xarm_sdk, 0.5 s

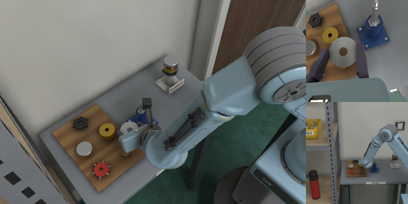R 397 -404 99, -17 -80 -58, -98 22 -1, 55. Camera 650 -51 805, -39 -45 -80, -75 66 0
arm.set_servo_cartesian([396.7, -403.8, 99.0, -179.2, -54.6, -103.3])
arm.set_gripper_position(647)

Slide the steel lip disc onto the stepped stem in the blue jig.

arm.set_servo_cartesian([356.4, -421.9, 143.3, -179.3, -54.6, -103.3])
arm.set_gripper_position(532)
